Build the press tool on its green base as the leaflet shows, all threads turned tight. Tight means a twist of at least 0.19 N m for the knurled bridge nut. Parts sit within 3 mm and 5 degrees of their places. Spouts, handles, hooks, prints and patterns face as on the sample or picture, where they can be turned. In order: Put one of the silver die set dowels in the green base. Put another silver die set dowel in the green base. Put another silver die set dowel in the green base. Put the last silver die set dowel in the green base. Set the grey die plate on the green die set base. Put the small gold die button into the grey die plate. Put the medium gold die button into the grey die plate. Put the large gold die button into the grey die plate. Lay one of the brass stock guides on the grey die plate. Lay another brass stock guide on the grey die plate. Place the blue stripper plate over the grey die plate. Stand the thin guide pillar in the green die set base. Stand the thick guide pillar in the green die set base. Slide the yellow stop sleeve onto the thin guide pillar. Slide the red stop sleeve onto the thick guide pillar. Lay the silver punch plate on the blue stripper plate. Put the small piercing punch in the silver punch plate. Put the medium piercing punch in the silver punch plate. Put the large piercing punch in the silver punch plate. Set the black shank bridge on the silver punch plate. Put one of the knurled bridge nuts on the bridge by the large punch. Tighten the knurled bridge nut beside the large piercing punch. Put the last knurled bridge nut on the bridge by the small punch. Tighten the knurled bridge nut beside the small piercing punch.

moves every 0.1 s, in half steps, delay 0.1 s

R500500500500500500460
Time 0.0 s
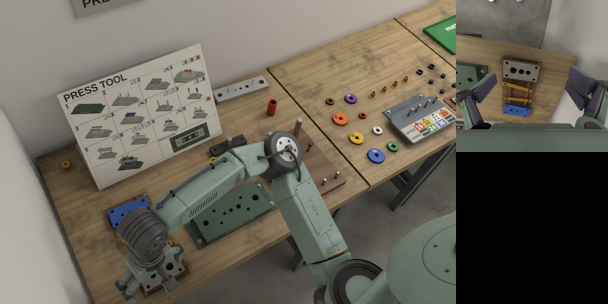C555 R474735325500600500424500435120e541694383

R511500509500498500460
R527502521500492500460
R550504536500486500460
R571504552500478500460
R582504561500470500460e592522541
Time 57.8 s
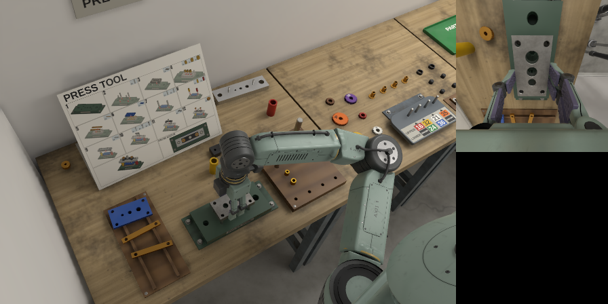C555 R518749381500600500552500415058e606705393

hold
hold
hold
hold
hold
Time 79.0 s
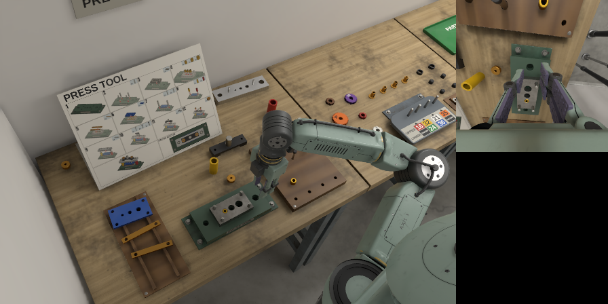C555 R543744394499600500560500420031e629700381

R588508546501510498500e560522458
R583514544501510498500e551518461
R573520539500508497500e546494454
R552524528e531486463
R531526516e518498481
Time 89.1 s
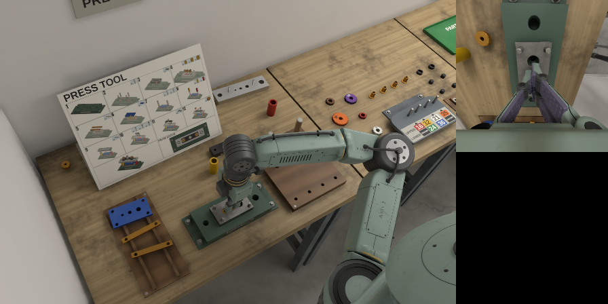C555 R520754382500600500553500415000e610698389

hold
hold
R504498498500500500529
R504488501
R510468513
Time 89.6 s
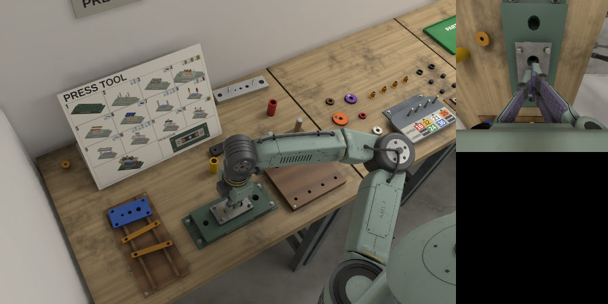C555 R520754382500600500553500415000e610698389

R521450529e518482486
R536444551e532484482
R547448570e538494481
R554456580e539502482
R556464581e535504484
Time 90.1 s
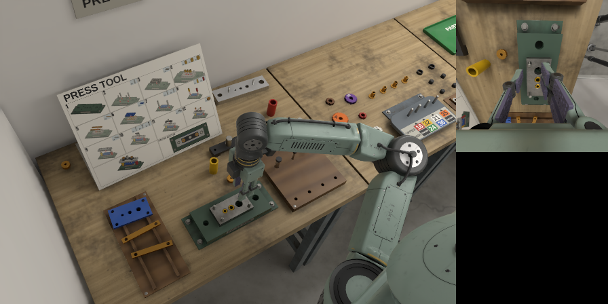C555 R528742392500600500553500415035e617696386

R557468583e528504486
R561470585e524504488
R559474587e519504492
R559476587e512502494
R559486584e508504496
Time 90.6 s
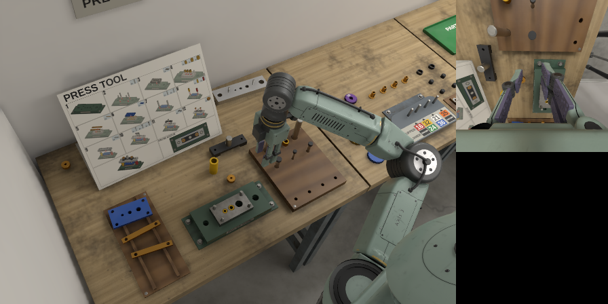C555 R542734412500600500553500415035e624697383

R561496588e506508499
R559518584e508518503
R552540576e508526506
R539566558e513522500
R523582538e514514495
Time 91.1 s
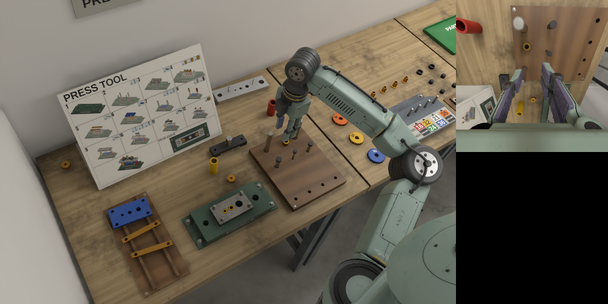C555 R557733434500600499553500415035e626701383

R511572519e512514497
R504550508e511518499
R500526503e506512499
R498510499
hold
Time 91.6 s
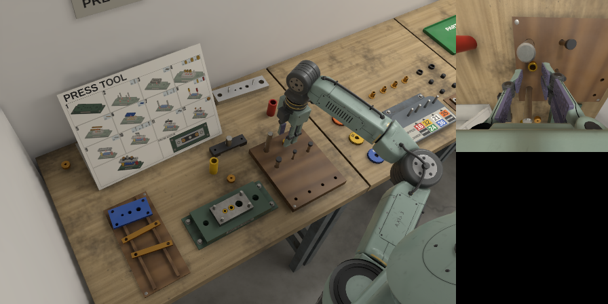C555 R562750442500600500553500415035e629705383

hold
R503512500
R503524500
R503526500
R501520498
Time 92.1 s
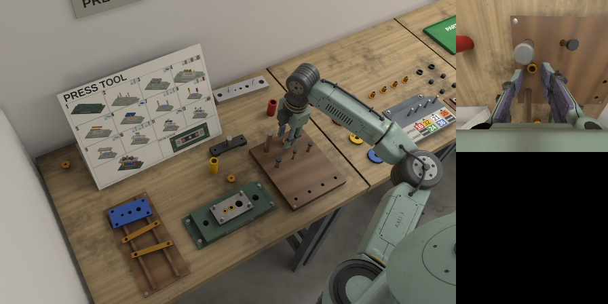C555 R562752442500600500553500415035e629706382

R500512500
hold
R500500500
hold
R500500500500500500465
hold
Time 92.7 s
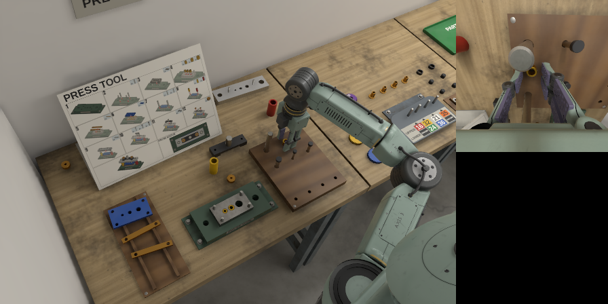C555 R563756441500600500553500415035e630708383

hold
hold
hold
hold
hold
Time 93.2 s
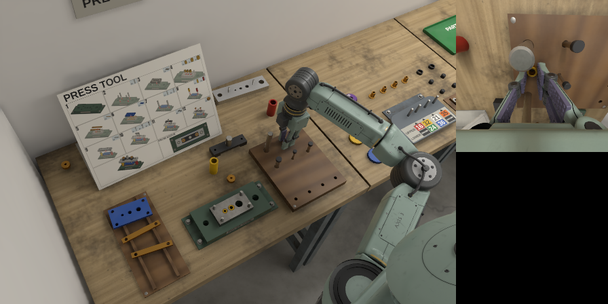C555 R563756442500600500553500415019e630708383

hold
hold
hold
R500496500
R500488500
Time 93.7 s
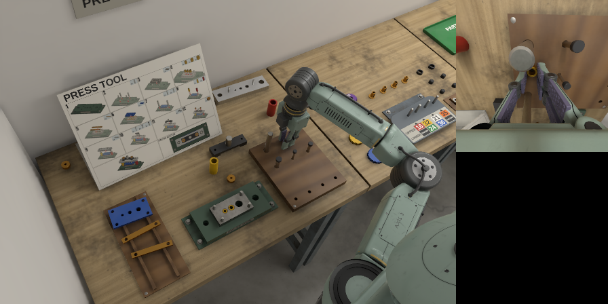C555 R563756442500600500553500415019e630708383

R498464499e495476496
R496438495e491464495
R489416481500502500500e488456493
R479408468e486452492
R465418447500504500500e487454490
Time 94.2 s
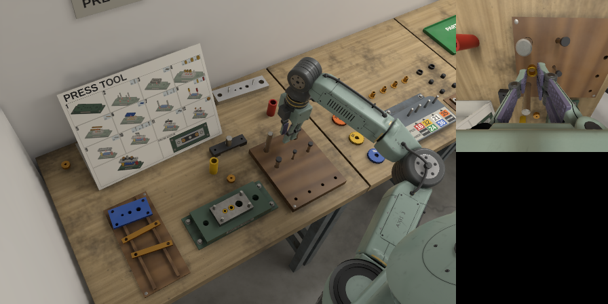C555 R562744440500600500552500415019e628702382

R454440432498506499500e489464491
R444466419498508499500e492470491
R439488412499508502500e492478494
R440508411499510502500e492486497
R439518409499510502500e489490501
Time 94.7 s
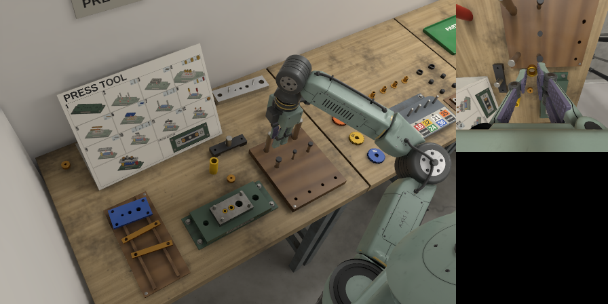C555 R551730424501600501548500412019e626692379

R439524409497510500500e484488505
R440526411497508500500e477492510
R440534411499508502500e470518525
R444540419499508502500e467526530
R450548428e466516524
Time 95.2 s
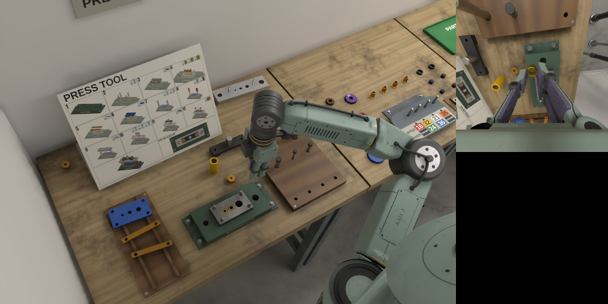C555 R533736398500600501540500408019e621691381

R458554440500504500500
R475550463
R491538485
R498522496
hold
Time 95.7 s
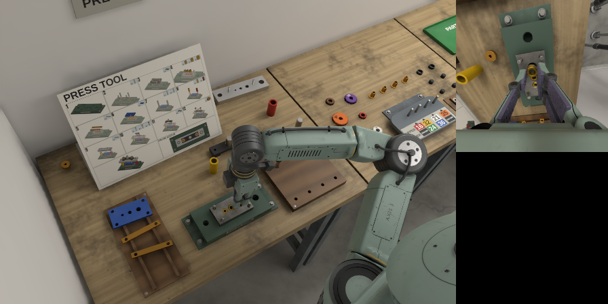C555 R524748385500600501537500407019e614694386

hold
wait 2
R500502500
R500504500
R500506500
R500508500
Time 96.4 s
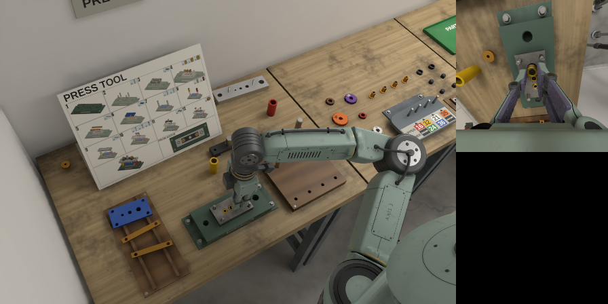C555 R524750385500600500537500407019e615695386

R500510500
R500510500
R500512500
R500514500
hold
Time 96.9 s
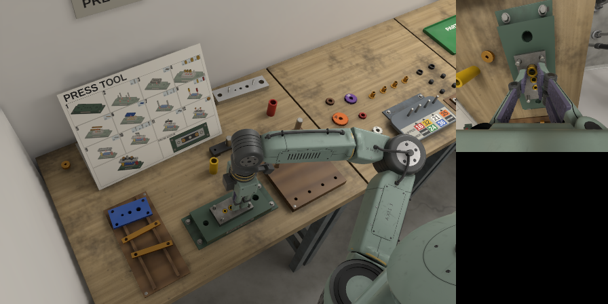C555 R524751385500600501537501407019e614695387

R499512502
Re503500500
hold
hold
R500506500
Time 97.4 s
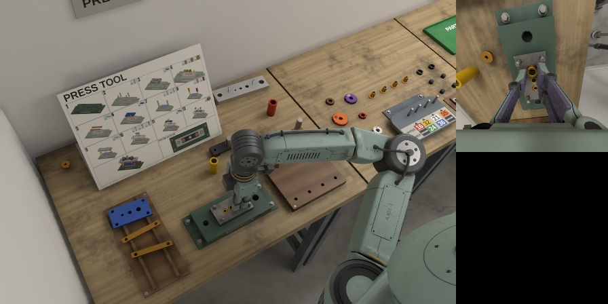C555 R524752385500600501537500407019e614695387

R500500500
hold
hold
R499498502499500502510
R499498502499500502507
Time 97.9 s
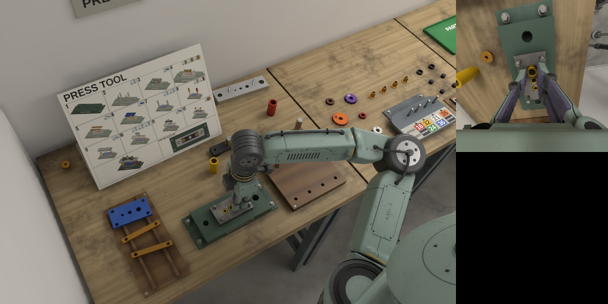C555 R524752385500600501537500407019e614695387

R500500500500500500500
hold
hold
hold
R503490502
R506482502
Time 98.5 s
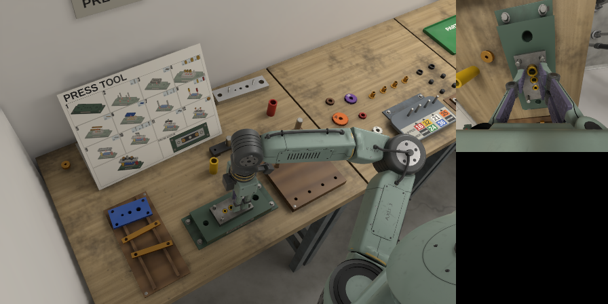C555 R524751385500600500537500407026e615695387

R506486502
hold
R500500500
hold
R498500499500500500474
hold
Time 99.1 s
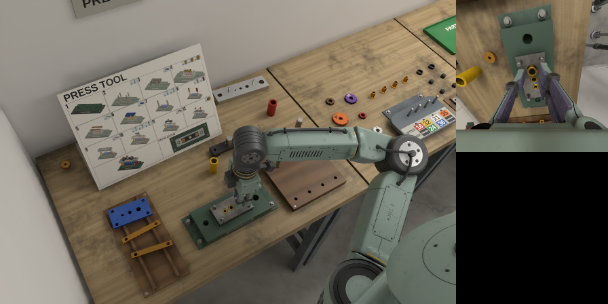C555 R525749385500600500537500407026e615695386

hold
hold
hold
hold
hold
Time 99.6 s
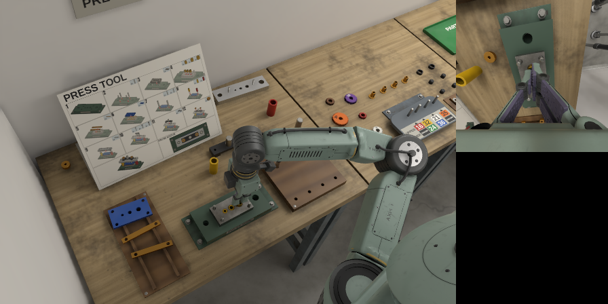C555 R525749385500600500537500407000e615695386

hold
R500502500
R500506500
R500510500
R500512500
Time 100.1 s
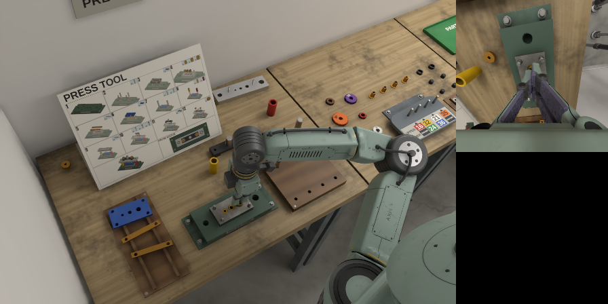C555 R525749385500600500537500407000e615695386

R502514501e501500498
R502512501
R502518501
R502522501
R502526501
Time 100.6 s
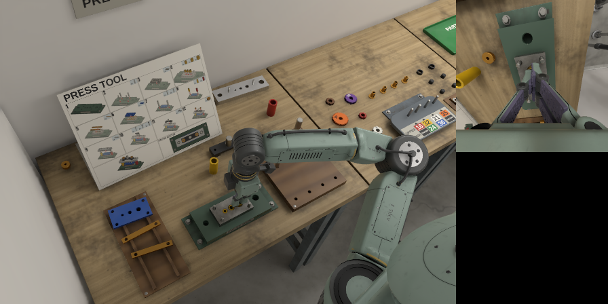C555 R525751385500600501537501407000e615695386

R502530501
R502532501
R502534501
R500536503
R500536503
